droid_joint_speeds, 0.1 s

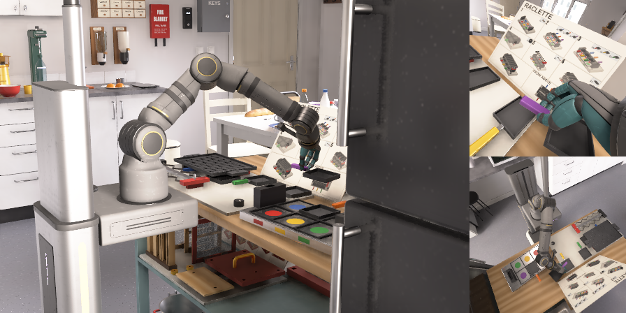R joints -4 42 -37 89 79 61 -73, 570 -73 974, -5 37 -93, 98 21 3, 11, tips 13 28 104, 20 51 105, 6 51 105. Torso joints 577. Base. Camera -612 -1451 1409, 54 81 -22, 83 -56 0

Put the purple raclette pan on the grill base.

[0.01, -0.10, -0.12, 0.22, 0.25, -0.61, 0.37, 1.00, 0.000, 0.000, 0.000, 0.000, 0.000, 0.000, 0.000, 0.000, 0.000, 0.000, 0.000, 0.000, 0.00]
